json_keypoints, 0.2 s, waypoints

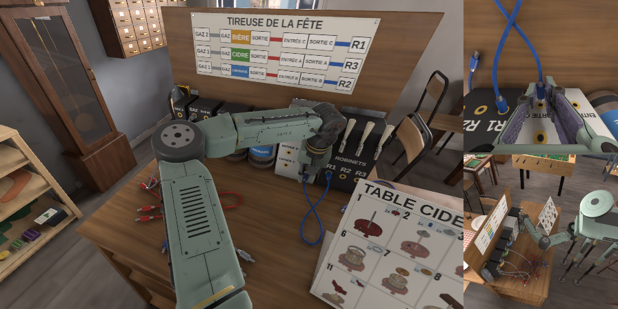R 781 -18 77, 20 0 -98, 0 100 0, 15. Base. Camera 235 33 563, 72 30 -63, 38 -92 0
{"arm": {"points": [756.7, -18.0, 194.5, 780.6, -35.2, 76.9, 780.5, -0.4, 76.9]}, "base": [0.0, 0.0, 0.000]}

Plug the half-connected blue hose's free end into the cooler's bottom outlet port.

{"arm": {"points": [756.0, -18.1, 194.7, 780.2, -27.9, 77.2, 780.1, -7.7, 77.2]}, "base": [0.1, 0.0, 0.000]}
